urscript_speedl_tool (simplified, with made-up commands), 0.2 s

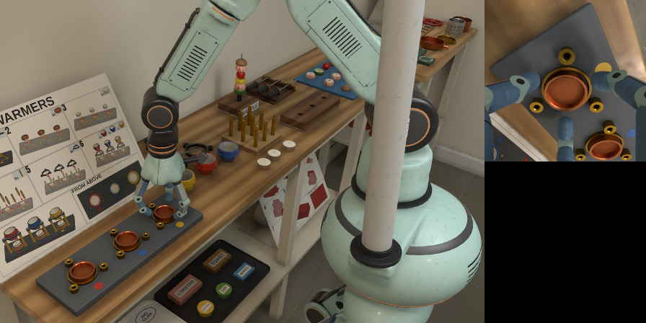R -136 693 839, 0 100 0, -11 0 -99, 58, tips 0 -37 147, 32 19 146, -32 19 146. Base. Camera 737, 3 55 83, 100 -6 0

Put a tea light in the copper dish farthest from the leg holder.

speedl(in_tool([0.053, -0.077, -0.096, 0.00, 0.00, 0.00]), a=5)
rq_move(150)
set_thumb([0.000, 0.000, 0.000])
set_index([0.000, 0.000, 0.000])
set_middle([0.000, 0.000, 0.000])
set_base([0.000, 0.000, 0.00])
